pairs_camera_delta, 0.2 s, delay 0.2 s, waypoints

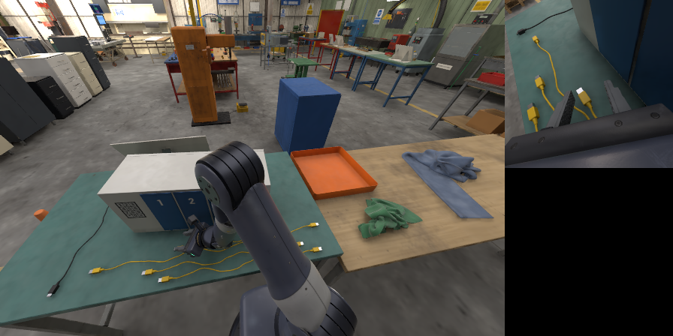R -275 290 666, -80 31 51, 21 -66 72, 51. Base. Head -4 42. Camera 707, 0 -74 -67

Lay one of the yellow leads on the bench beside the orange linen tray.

position x=-3 y=+10 z=+1 grip=-20 | base forward=+1 left=+0 turn_left=+0.0
